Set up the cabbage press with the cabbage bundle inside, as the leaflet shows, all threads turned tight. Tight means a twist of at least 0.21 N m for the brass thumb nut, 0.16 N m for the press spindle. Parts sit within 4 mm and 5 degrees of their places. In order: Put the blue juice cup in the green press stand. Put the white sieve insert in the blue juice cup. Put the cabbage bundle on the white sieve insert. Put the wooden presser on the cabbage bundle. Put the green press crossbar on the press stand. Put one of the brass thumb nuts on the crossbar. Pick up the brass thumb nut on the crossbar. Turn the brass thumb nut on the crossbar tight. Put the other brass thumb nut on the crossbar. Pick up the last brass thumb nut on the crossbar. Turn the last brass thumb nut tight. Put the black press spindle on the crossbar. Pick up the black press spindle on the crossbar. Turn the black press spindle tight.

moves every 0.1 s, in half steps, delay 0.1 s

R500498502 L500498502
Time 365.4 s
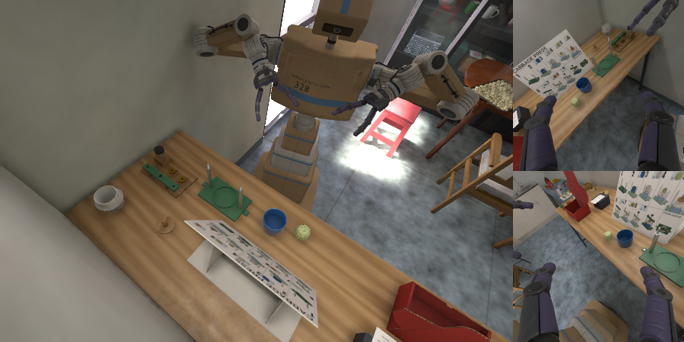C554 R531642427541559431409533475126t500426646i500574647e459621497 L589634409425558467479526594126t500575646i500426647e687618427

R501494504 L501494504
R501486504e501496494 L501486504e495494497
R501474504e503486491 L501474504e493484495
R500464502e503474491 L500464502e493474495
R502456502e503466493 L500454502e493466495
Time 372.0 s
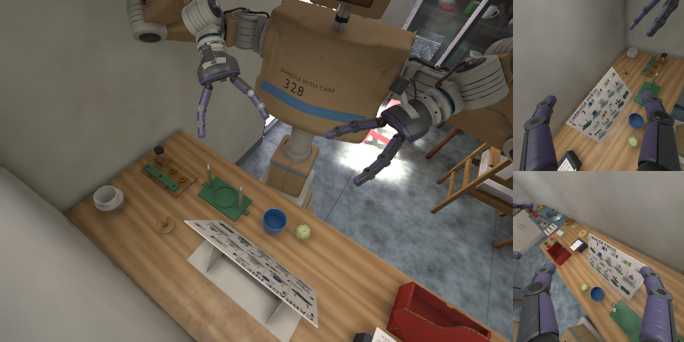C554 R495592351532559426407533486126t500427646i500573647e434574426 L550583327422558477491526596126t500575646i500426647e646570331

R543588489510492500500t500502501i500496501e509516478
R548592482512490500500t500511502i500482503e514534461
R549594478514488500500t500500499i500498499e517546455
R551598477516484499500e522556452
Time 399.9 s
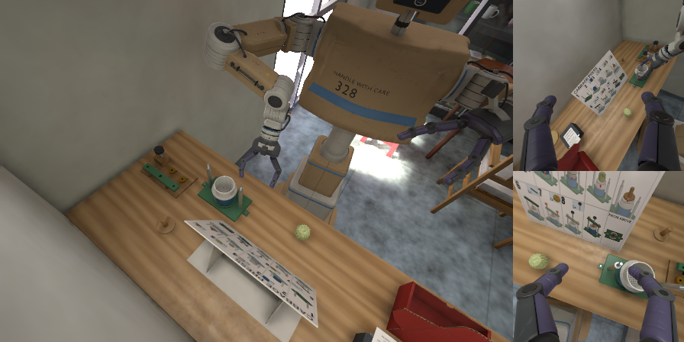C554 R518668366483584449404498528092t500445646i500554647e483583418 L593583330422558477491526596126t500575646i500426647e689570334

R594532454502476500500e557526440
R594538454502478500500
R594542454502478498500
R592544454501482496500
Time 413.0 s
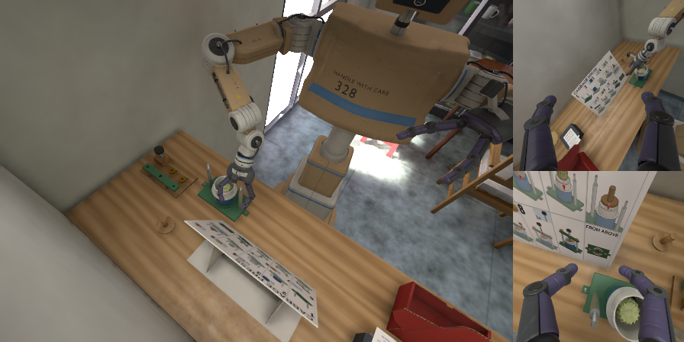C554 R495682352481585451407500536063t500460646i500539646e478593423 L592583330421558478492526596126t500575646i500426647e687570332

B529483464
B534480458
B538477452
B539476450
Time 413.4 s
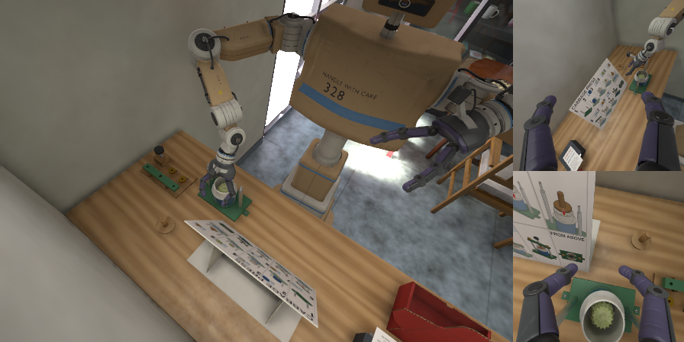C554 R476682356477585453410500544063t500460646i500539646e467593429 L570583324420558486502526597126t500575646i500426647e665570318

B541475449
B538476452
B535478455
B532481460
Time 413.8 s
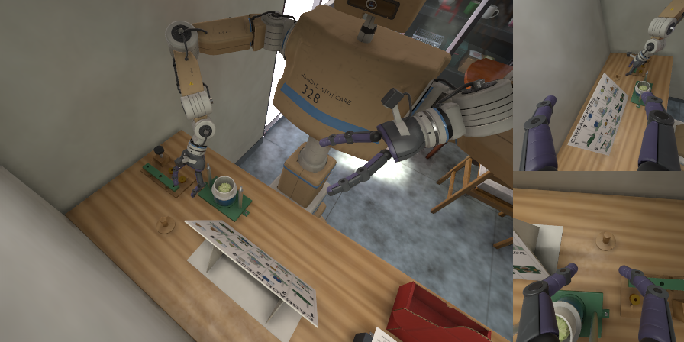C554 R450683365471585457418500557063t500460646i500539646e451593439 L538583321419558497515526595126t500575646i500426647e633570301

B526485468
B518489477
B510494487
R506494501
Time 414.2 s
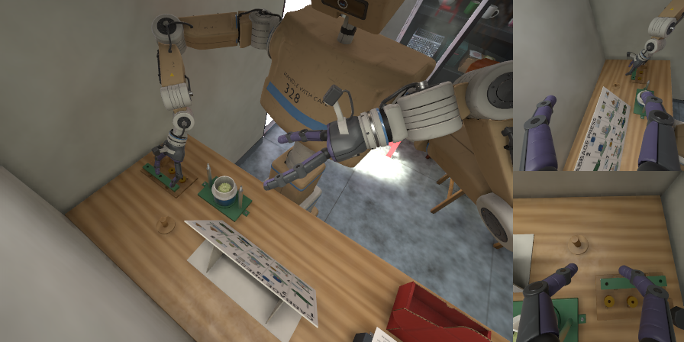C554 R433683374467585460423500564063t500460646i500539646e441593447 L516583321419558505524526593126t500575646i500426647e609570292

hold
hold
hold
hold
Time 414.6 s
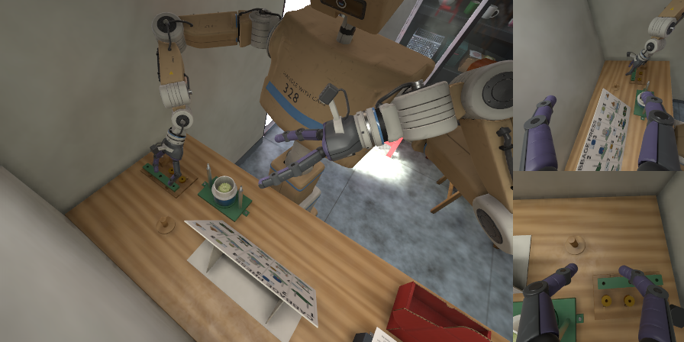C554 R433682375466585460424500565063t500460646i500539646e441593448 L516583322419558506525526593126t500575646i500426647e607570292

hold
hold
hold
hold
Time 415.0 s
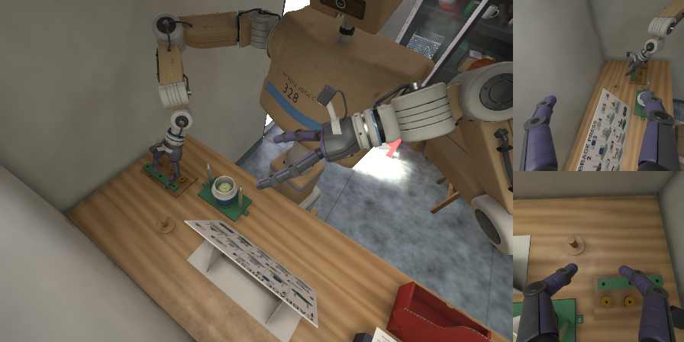C554 R432682374466585460424500565063t500460646i500539646e441593448 L515583322419558506525526593126t500575646i500426647e607570292

hold
R502504477500498500500
R502510451500496500500
R504516428502494500500
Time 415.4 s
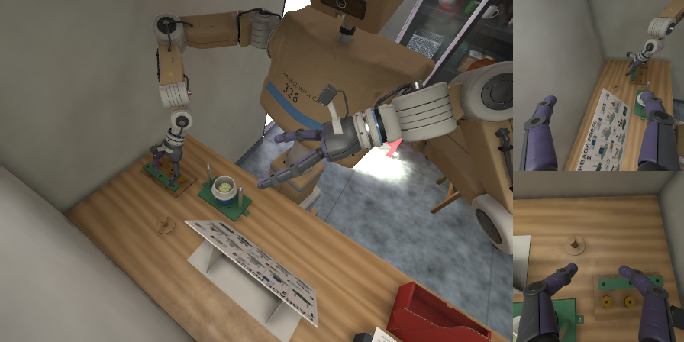C554 R432683373466585460424500565063t500460646i500539646e441593446 L516583322419558506525526593126t500575646i500426647e607570292

R506518416502492502500
R507518412498490502500
R506520416496490503500
R503528435494492501500
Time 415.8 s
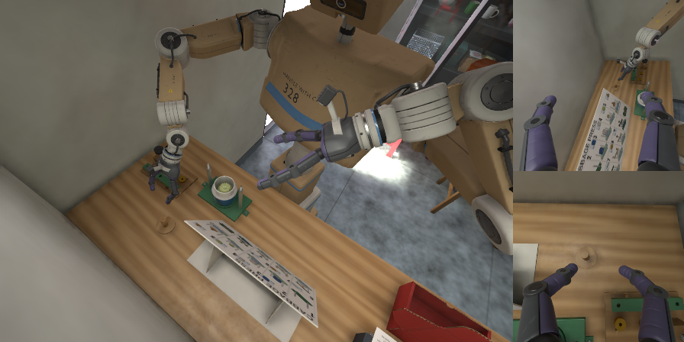C554 R433687356468586459420499560063t500460646i500539646e447597431 L516583321419558506525526593126t500575646i500426647e607570292

R503536457494492501500
R503536479
R501530496
R501516504
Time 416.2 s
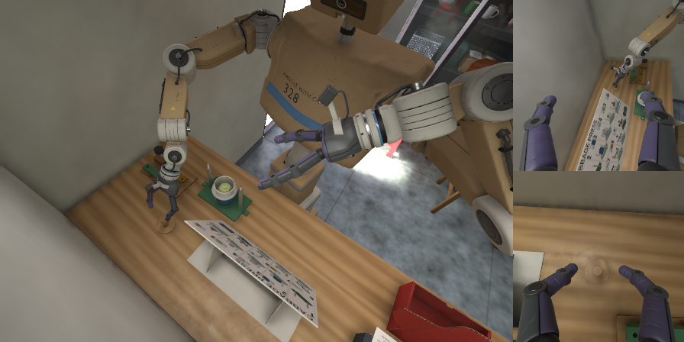C554 R433694345470585456417500556063t500460646i500539646e452603423 L516583321419558506525526593126t500575646i500426647e607570292

hold
hold
R501498504
hold
hold
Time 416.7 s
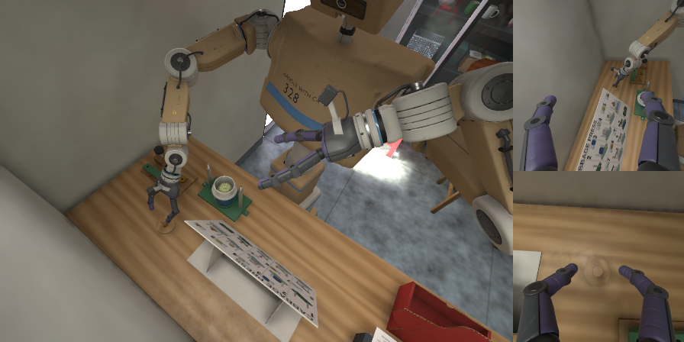C554 R433697345470584455417500556063t500460646i500539646e453605423 L516583321419558506525526593126t500575646i500426647e607570292

hold
hold
hold
R501496504
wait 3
R501516504t500512500i500489500
R502536502t500503500i500495500
R502548502t500503500
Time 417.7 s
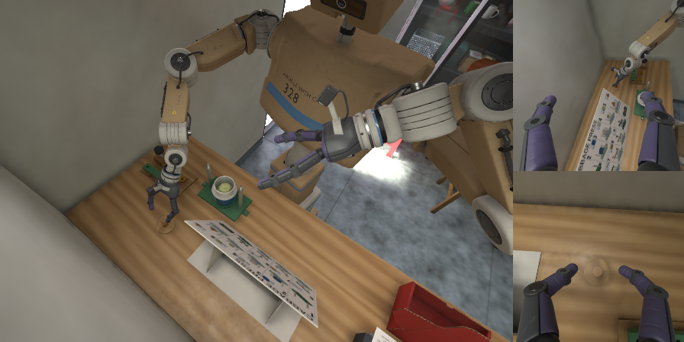C554 R433698345470584455417500556059t500462646i500538647e453606423 L516583321419558506525526593126t500575646i500426647e607570292

R501546504500502502500t500505500i500495500
R503538504t500505500
R501528504500500500500t500505500
R501514504t500503499i500495499
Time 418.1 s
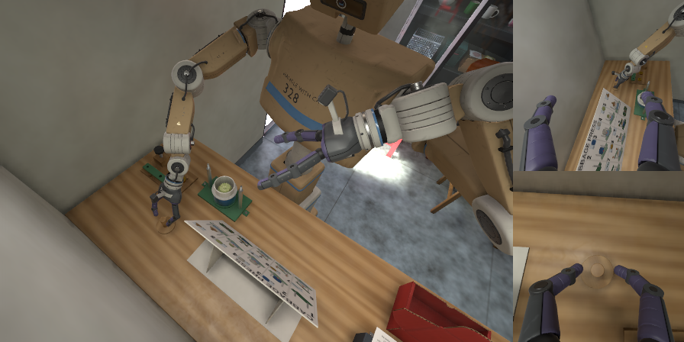C554 R433708345469584456418500557045t500469646i500531647e458613420 L516583321419558506525526593126t500575646i500426647e607570292

Rt500501500i500499500
hold
hold
Rt500511500i500488500
Rt500512500i500488500
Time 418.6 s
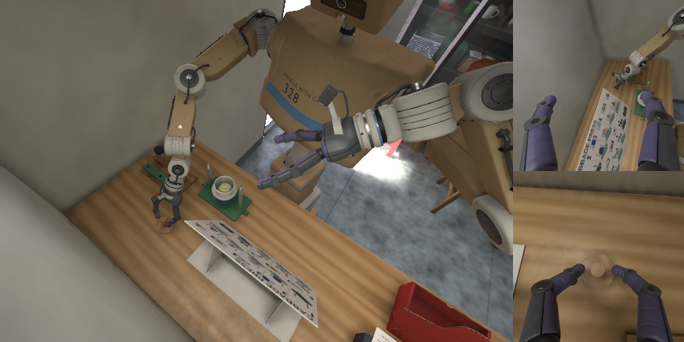C554 R433710345470585456417500556040t500471646i500528647e459615420 L516583321419558506525526593126t500575646i500426647e607570292

Rt500512500i500488500
Rt500502499i500496499
Rt500507497i500489496
Rt500513494i500481491
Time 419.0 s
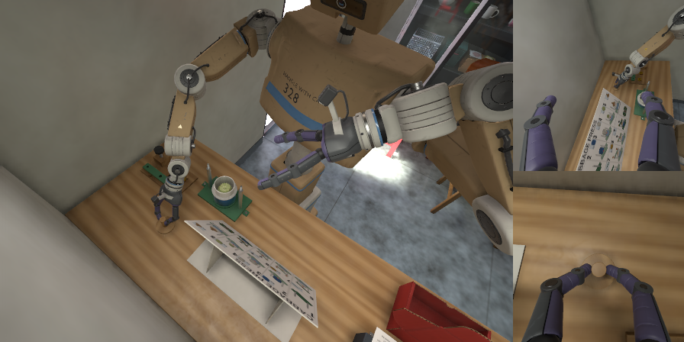C554 R433710345470584456417500556019t500482646i500518647e459615420 L516583321419558506525526593126t500575646i500426647e607570292

Rt500516493i500477489
Rt500515494i500478490
Rt500515494
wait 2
R503466506
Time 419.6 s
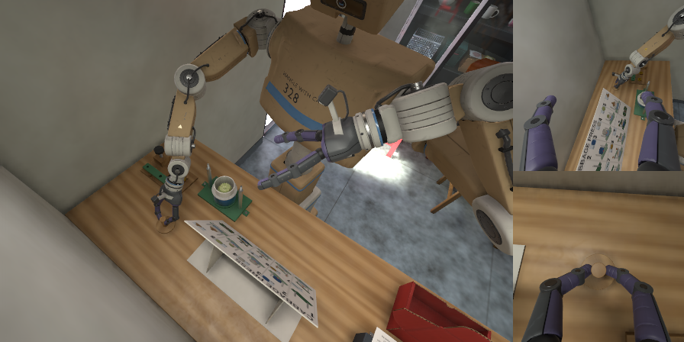C554 R433710345470584456417500556016t500484645i500516646e459615420 L516583321419558506525526593126t500575646i500426647e607570292

R510436509500498500500
R530420523500488500500
R555418539502480498500
R575426548502474498500
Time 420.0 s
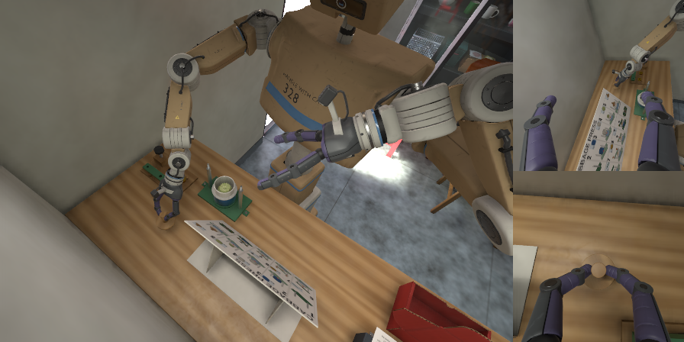C554 R436700347471584455416500554016t500484645i500516646e453607424 L516583321419558506525526593126t500575646i500426647e607570292

R583432549502472498500
R589434548502474498500
R591438548504482497500
R594444551
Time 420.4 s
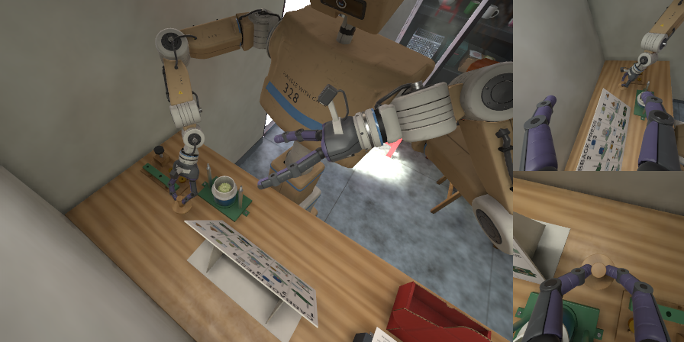C554 R452686356480585451407500537016t500484645i500516646e445595433 L516583322419558506525526593126t500575646i500426647e607570292

R596452553500502500500
R599462558500510500500e520472450
R600474564500514502500e543476416
R590488564500516502500e564482400
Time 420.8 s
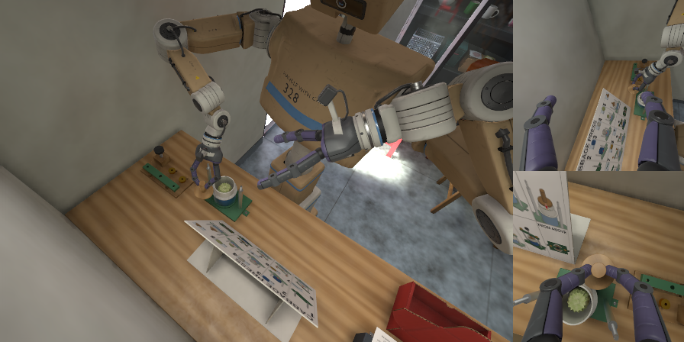C554 R472676367481585451407501537016t500484645i500516646e446589431 L516583322419558506525526593126t500575646i500426647e607570292

R574500552498512502500e577484394
R546516535500508502500e566492420
R519526519e534508462
R504520510
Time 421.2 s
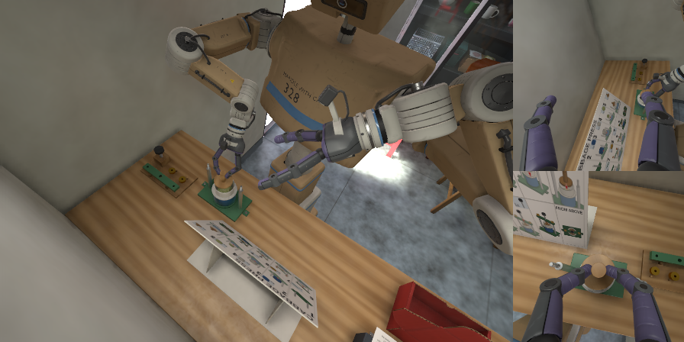C554 R486676377476584451410500544016t500484645i500516646e460586411 L516583321419558506525526593126t500575646i500426647e607570292

R501506506
hold
hold
hold
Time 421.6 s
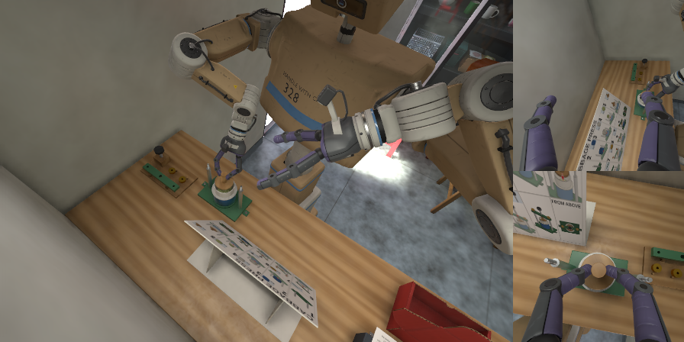C554 R487679378476584452411500545016t500484645i500516646e461588410 L516583321419558506525526593126t500575646i500426647e607570292

hold
hold
hold
R501514504
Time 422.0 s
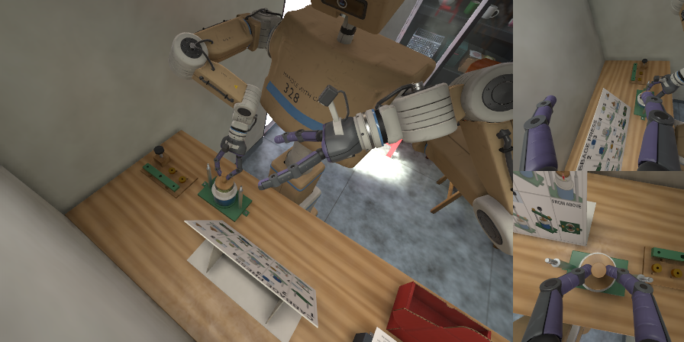C554 R487679378476585452411499545016t500484645i500516646e461588410 L516583321419558506525526593126t500575646i500426647e607570292

R502530502
R500536502
R501534504
R501526506
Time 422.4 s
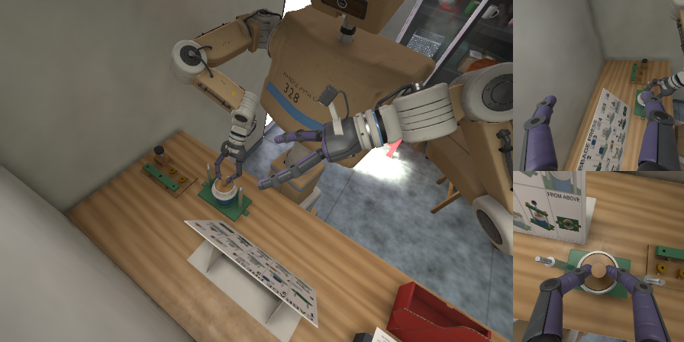C554 R487685378476585453411499545016t500484645i500516646e460593411 L516583321419558506525526593126t500575646i500426647e607570292

R503518506
hold
R503500504
hold
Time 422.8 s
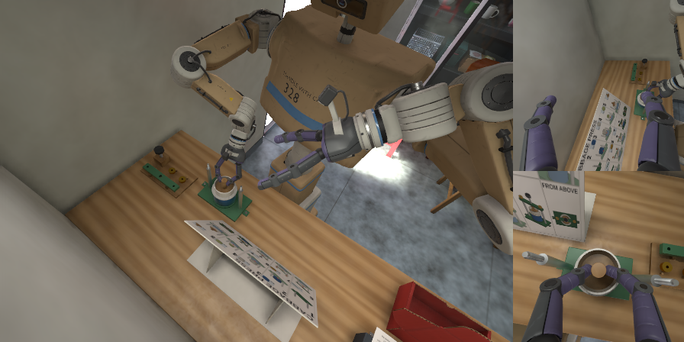C554 R487689378476584452411499545016t500484645i500516646e460597412 L516583321419558506525526593126t500575646i500426647e607570292

hold
Rt500511496i500483494
Rt500504499i500494498
Rt500499500i500501500
Rt500497500i500503500
Rt500495500i500505500
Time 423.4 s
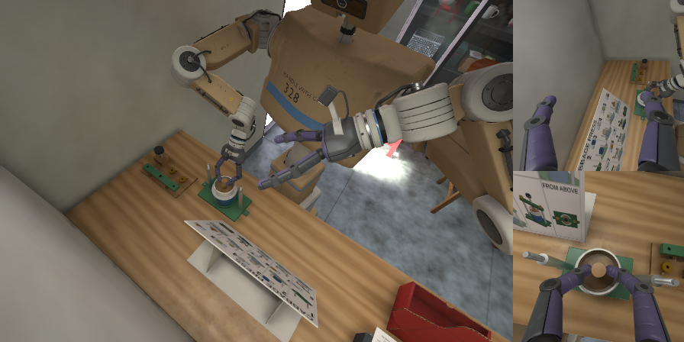C554 R487689378476585452411499545019t500482646i500518646e460597412 L516583321419558506525526593126t500575646i500426647e607570292

Rt500492500i500508500
hold
hold
hold
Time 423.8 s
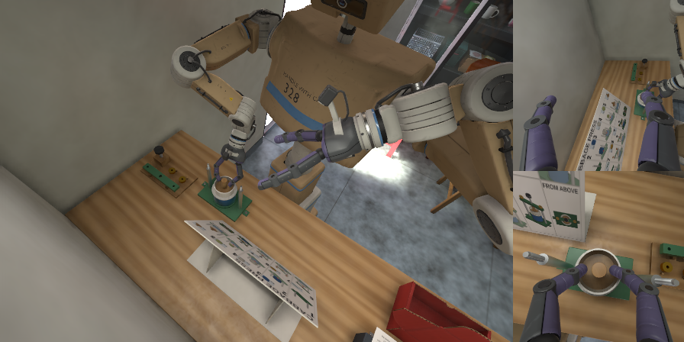C554 R487689378476585452411499545034t500474646i500525646e460597412 L516583321419558506525526593126t500575646i500426647e607570292

hold
hold
R500468502500504498500t500496500i500504500
R491442497502510498500
R460450480509528494500
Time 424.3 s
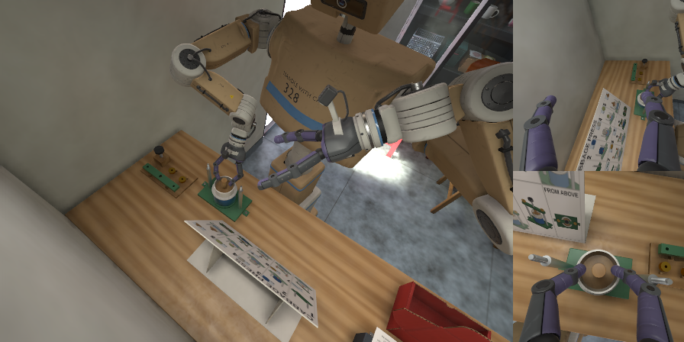C554 R487685378476585453411500546039t500472646i500528646e460596412 L516583321419558506525526593126t500575646i500426647e607570292

R425474466516548489500
R401496468518556485500
R387508479515560483500
R389514501513560482500
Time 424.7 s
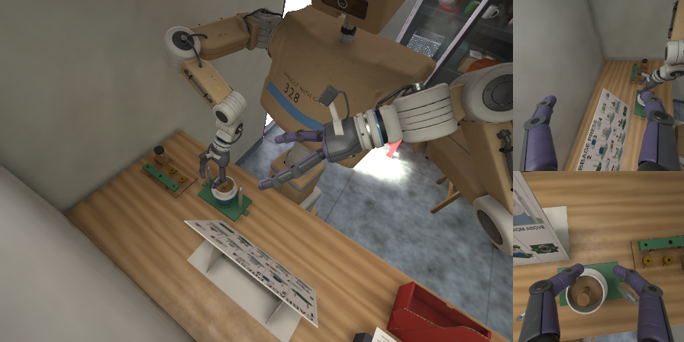C554 R470682372470591471431500573044t500470646i500530646e456587416 L516583321419558506525526593126t500575646i500426647e607570292

R390514519513564480500
R393512536510566478500
R395510550507570479500
R399512560505572479500
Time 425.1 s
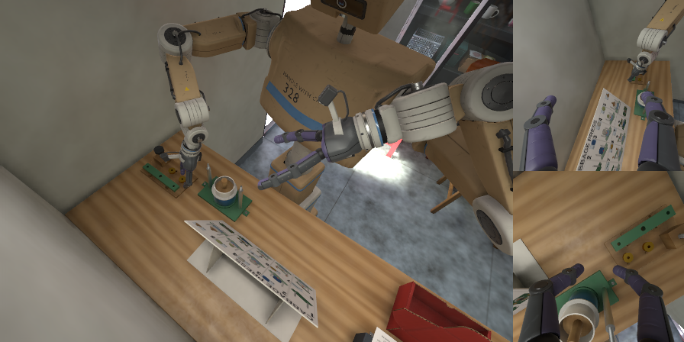C554 R448685376476597493472500596044t500470646i500530646e450589423 L516583321419558506525526593126t500575646i500426647e607570292

R403516565503574479500
R406522567499576480500
R412530566495576481500
R426540553493572483500
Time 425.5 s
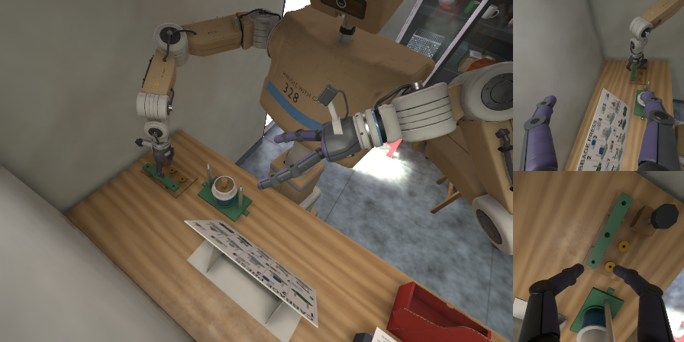C554 R428690389491600503525500597044t500470646i500530646e446593432 L516583321419558506525526593126t500575646i500426647e607570292

R445546538492560487500
R471544519495536493500
R491536508498514498500
R502520500
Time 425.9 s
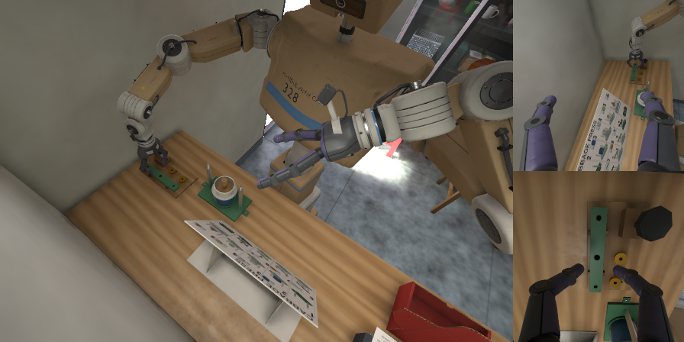C554 R418699395501600500557499582044t500470646i500530646e446602434 L515583322419558506525526593126t500575646i500426647e607570292

hold
hold
hold
hold
hold
